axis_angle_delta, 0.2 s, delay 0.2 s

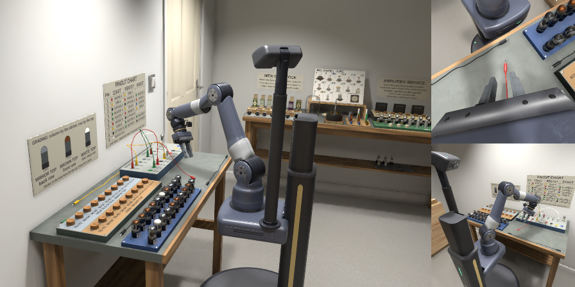R 394 -167 110, -44 32 -84, 32 93 18, 30. Base. Camera -168 1675 767, 21 -93 -29, -97 -23 3

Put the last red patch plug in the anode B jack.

position: -1.9 2.1 -4.6; rotation: -0.10 0.83 -0.55 16.6
base: 0.0 0.0 0.0
